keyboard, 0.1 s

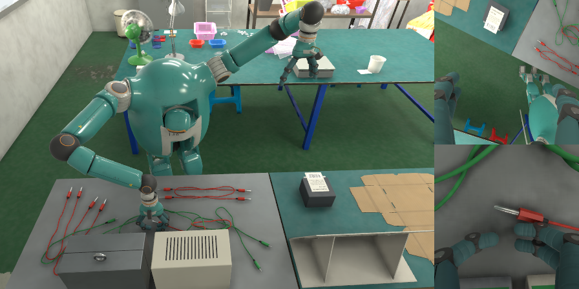R -234 1042 682, 1 99 -16, 100 0 5, 19, tips 0 -19 130, 12 17 131, -12 17 131. L 315 531 1008, 0 100 0, -89 0 -45, 126, tips 0 75 145, 12 -74 147, -12 -74 147. Base. Camera 1052, 1 65 76, 100 -2 0

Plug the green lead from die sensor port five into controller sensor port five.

R> r16 s1 x1
